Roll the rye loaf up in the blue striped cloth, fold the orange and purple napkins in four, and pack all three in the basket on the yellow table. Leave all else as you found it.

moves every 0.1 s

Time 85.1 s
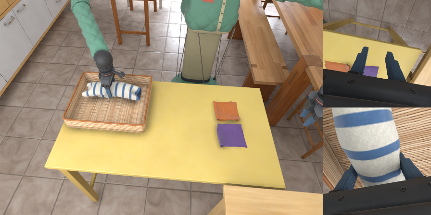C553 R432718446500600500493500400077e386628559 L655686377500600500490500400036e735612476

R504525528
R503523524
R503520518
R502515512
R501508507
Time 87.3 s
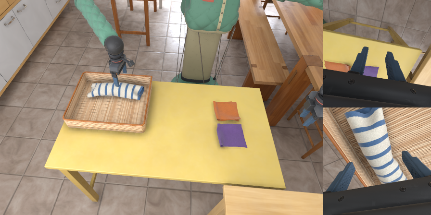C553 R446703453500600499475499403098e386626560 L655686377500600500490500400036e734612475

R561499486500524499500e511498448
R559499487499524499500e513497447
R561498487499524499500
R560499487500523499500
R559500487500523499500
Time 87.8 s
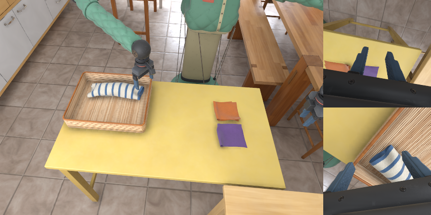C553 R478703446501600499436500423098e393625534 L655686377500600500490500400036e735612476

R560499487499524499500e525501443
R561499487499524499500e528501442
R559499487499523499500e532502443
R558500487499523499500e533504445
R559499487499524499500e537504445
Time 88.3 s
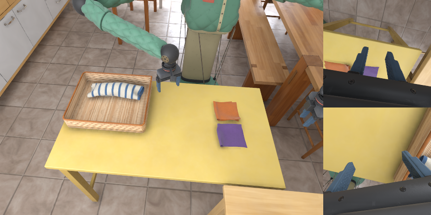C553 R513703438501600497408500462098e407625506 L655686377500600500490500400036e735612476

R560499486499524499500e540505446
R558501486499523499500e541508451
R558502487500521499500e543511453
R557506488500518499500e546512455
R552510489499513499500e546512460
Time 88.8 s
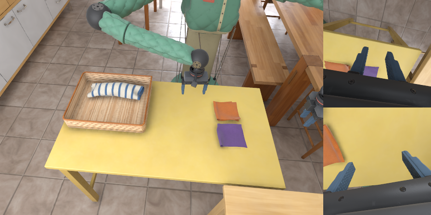C553 R545705431501600496400501501098e430628481 L656686377500600500490500400036e735611476

R549515489499509499500e543513465
R546518489499505499500
R545520490
R542522491500501500500
R536519492
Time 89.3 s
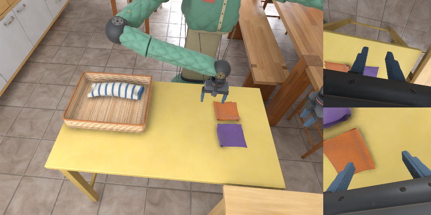C553 R571716425501600496401502511098e452635466 L656686377500600500490500400036e735612476

R528515495
R515507498
R504501500
hold
hold
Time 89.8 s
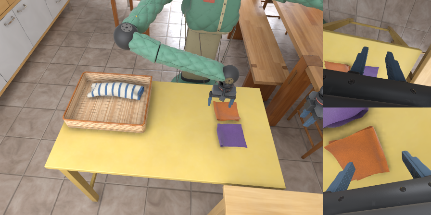C553 R579720423501600496401502511098e460639462 L656686377500600500490500400036e735612476

R498505501499498500460
R496513501500496500460e504508499
R495517501500495500460e502509500
R495516500500494500463
R496516501500494500500
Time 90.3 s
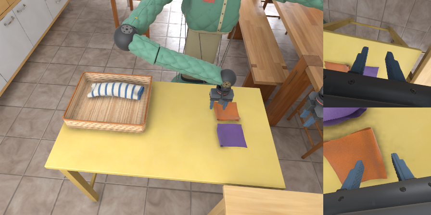C553 R577726423501600496400501505058e459641462 L656686377500600500490500400036e735612476

R496515501500495500500
R497514501
R498511501499499500500
R500506501
hold
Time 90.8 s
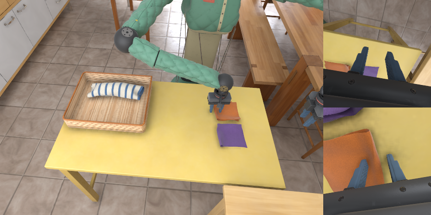C553 R576733423502600495400502499040e459644463 L656686377500600500490500400036e735612476

R499502501
R499502501
R500502501500500500497
hold
R500502501500500501497
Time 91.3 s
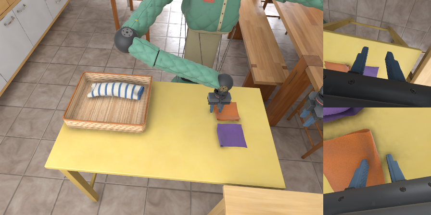C553 R576733423502600496400502499037e459645463 L656686377500600500490500400036e735612476

R501502501500500501497
R501502501500500501497
R501502501500500500497
R501502501500500500497
R500502501500500501497
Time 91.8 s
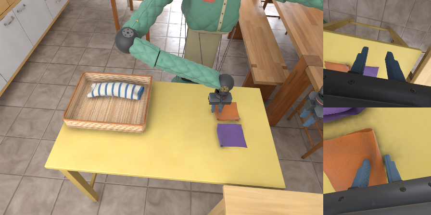C553 R578733423502600496400502498029e460645463 L656686377500600500490500400036e735612476

R501502501499500501497
R501502501499500501497
R500502501500500500497
R500502501500500500497
R501502501500501501497
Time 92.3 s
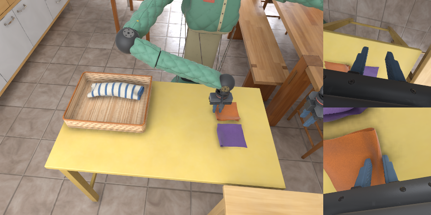C553 R578733423502600496400502498022e461645462 L656686377500600500490500400036e735612476

R501502501500501501497
R501502501499500500497
R501502502499500500497
R501502502500500500497
R501502501500500501497
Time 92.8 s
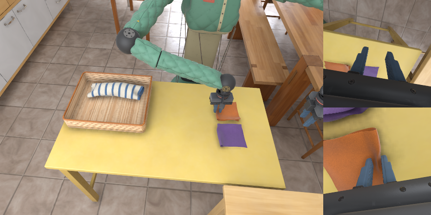C553 R579733423502600496400502499018e461645462 L656686377500600500490500400036e735612476

R502502501
R502502502500500500497
R502502502500500500497
R501502502500500500497
R502502502
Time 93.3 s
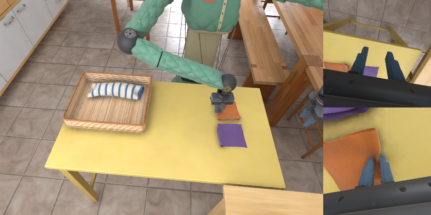C553 R580733423501600496400501499013e463645461 L656686377500600500490500400036e735612476

R501502501499500500497
hold
R499502502500500500497
hold
R499502501500500500497
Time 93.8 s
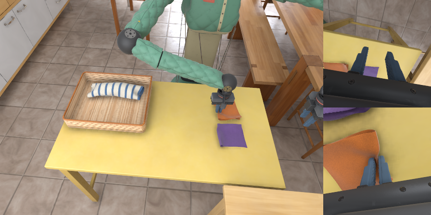C553 R580733423502600496400502499004e463645461 L656686377500600500490500400036e735612476

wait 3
R499501501
R499500501
R500498501
R500495502
R500489502
R499486501
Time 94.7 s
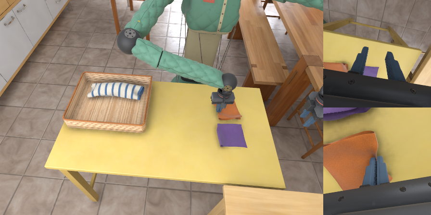C553 R580731423502600496400501499002e462644461 L656686377500600500490500400036e735612476

R499489501e502494498
Re503498498
hold
hold
hold
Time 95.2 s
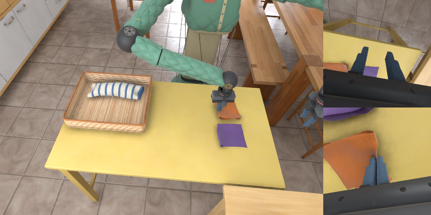C553 R580729423502600496400501499002e462642461 L656686377500600500490500400036e735612476

R503484501
R506469501501500501500
R508455501502500501500
R505450502503501501500
R493445502503502501500
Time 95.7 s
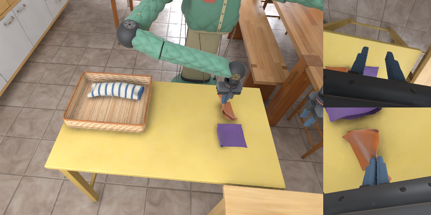C553 R583713423500600498400500499002e464634460 L656686377500600500490500400036e735612476

R479446503502503500500e484473507 Le494503494
R465449503501504500500
R456453503500504500500
R449462503500504500500
R445470501500503500500
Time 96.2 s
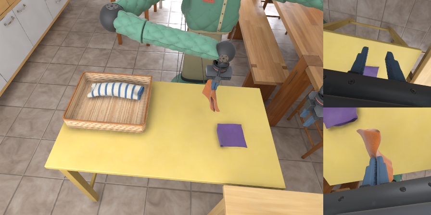C553 R562686424500600499400500506002e447620469 L655686377500600500490500400036e735612476

R441481499
R439489498501501500500e461498531
R438495498e463500532
R436497497e465501533
R437498498
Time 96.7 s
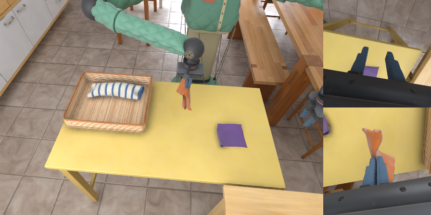C553 R529682422500600500400500508002e424618487 L656686377500600500490500400036e735612476

R437498497
R437498497
R436498497e476502532
R436498497e479501530
R437497497
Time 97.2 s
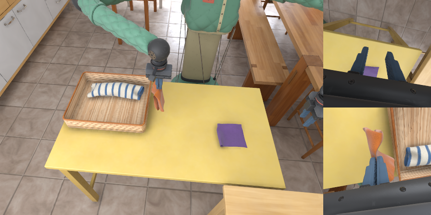C553 R495682419500600500400500508002e407619507 L655686377500600500490500400036e735613476

R437497497
R437500498
R437501497e488503523
R440503498e489502522
R445508500
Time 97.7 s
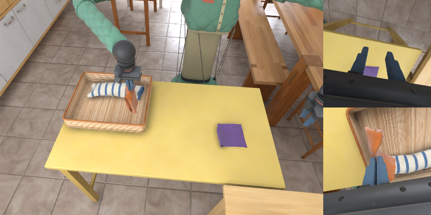C553 R465683417501600500400501508002e397621524 L655686377500600500490500400036e735612476

R449515502
R456523503
R460526503
R461528504
R463528504499500500500e498509505
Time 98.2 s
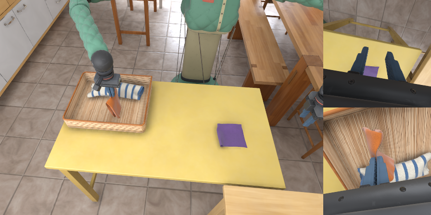C553 R438697417501600500400500508002e393626534 L655686377500600500490500400036e735612476

R464528505499500497500e498507505
R466526505499500495500
R468525504499500493500
R468526504499500492500
R469525504499500492500
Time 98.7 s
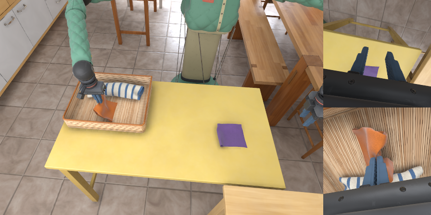C553 R420712419512599500401512507002e390630541 L655686377500600500490500400036e735612476

R469524504499500492500
R472522503499500493500
R473522503498500493500
R475520504499500494500
R479517504499500495500
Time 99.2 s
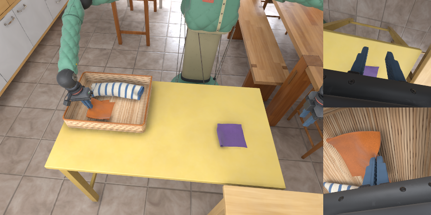C553 R405725420526597498404526507002e390635544 L655686377500600500490500400036e735612476

R489508502499500497500
R497501501
hold
hold
hold
hold
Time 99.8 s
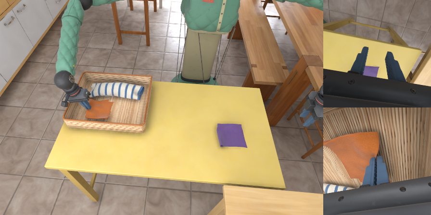C553 R403727420527596498404527507002e390636544 L655686377500600500490500400036e735612476

hold
R502497501
hold
hold
hold
R500498501500500500538
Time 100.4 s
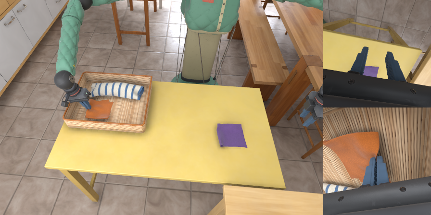C553 R403726420527596498404527507002e390636544 L655686377500600500490500400036e735612476

hold
R499497501
R498495501
R494488501500500502500
R490478502500500505500e501492494
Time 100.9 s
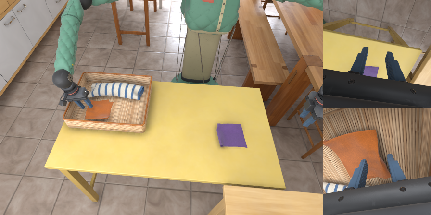C553 R401725420527596498404527507040e390636544 L655686377500600500490500400036e735612476

R487463502501500508500
R490453502501500510500
R506452499501500510500
R526459495501500509500
R545476490500500506500
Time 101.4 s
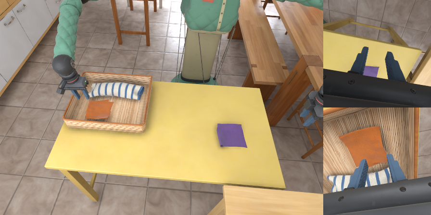C553 R404702419510600499401510507040e389629546 L655686378500600500490500400036e735612476

R557491488500500503500e508497473 Le494503494
R562500487500499501500e509499470
R563499487500499501500e511502468
R564499488e512502466
R563498488499500501500e514499463
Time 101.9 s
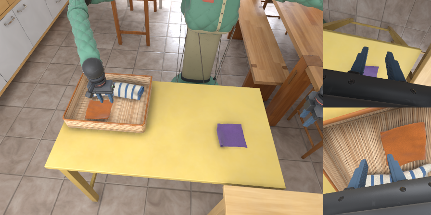C553 R437703413507600498400507507040e393627535 L655686377500600500490500400036e735612476

R564499488
R564498487
R563499487500499500500
R562499487499499501500e522502457
R564499488e525500455
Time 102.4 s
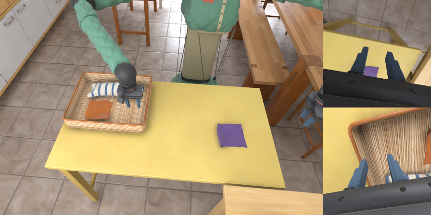C553 R471703406505600497400505506040e401628517 L655686377500600500490500400036e735612476

R563499488
R563499488500499501500
R561499488
R563499487499500501500e535504455
R563499487e538502455 Le494502494
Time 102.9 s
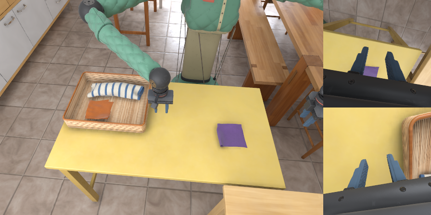C553 R505703399503600497400504505040e416628495 L655686377500600500490500400036e735612476

R561499488499499501500e539501457
R561501489e542506458
R563498487e545505458
R561501488499500500500e547506460 Le493501493
R558506489499500501500e547510464
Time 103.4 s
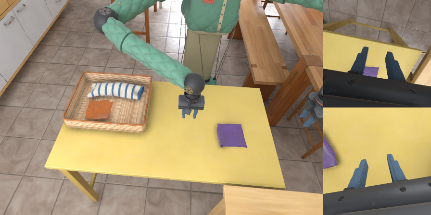C553 R538704393502600496400502504040e437629476 L656686377500600500490500400036e735613476

R557507488e550510465
R553516490e549516469
R550518490e547516473
R548521491
R546523491
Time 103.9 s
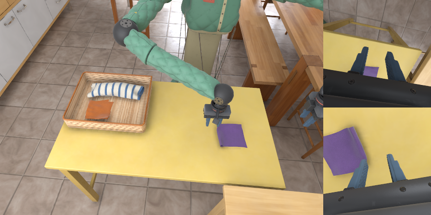C553 R566714387501600496400502504040e460634461 L656686377500600500490500400036e735612476

R538520492
R529515495
R515507498
hold
hold
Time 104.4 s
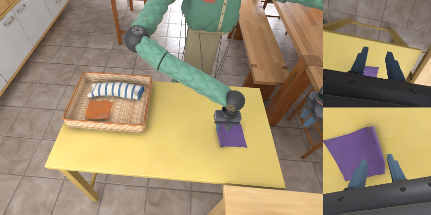C553 R576720385501600496400502504040e472638457 L656686377500600500490500400036e735612476

hold
R500499501
hold
hold
R498499501
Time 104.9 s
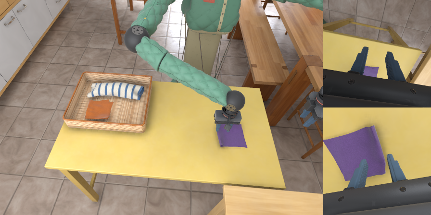C553 R577720385502600496400502504040e472638457 L656686377500600500490500400036e735612476

hold
hold
hold
R498510502500498500500
R497521503500497500500
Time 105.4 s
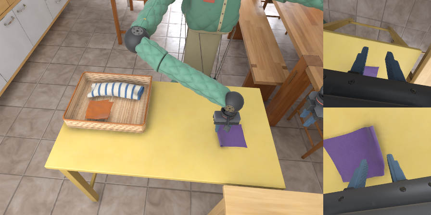C553 R576722385502600496400502503040e472639457 L656686377500600500490500400036e735612476

R496526503500497500500
R496523502
R497518502499499500500
R499512502499499500500
hold
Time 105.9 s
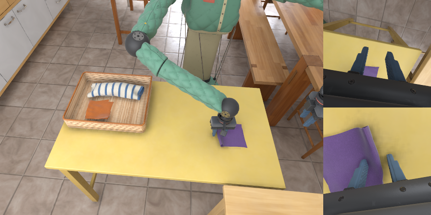C553 R575733385502600495400502500040e472645457 L656686377500600500490500400036e735612476

R499502501
R499502501
hold
R499502501500500500497
R500502501
R500502501500500501500
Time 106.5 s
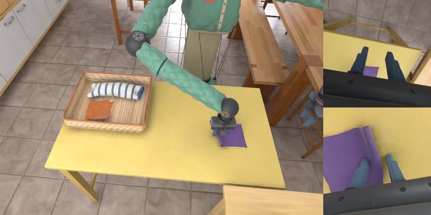C553 R575733385502600495400502499037e472646458 L656686377500600500490500400036e735612476

R500502502500500501497
R501502502
R501502501500500501497
hold
R501502502500500501497
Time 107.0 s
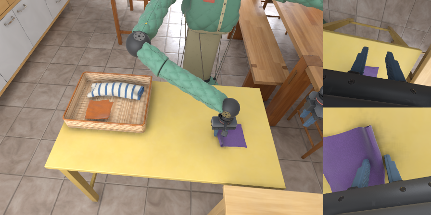C553 R576733385502600496400502499029e473646457 L656686377500600500490500400036e735612476

hold
R501502501500500500497
hold
R501502502500500501497
R502502502
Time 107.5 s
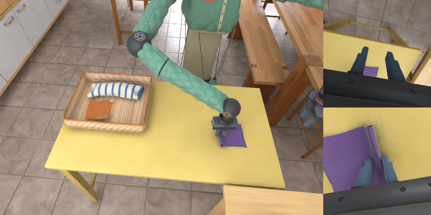C553 R577733385502600496400502500022e474646457 L656686377500600500490500400036e735612476

R502502501499500500497
hold
R501502502500500500497
R502502502
R502502502500500501497
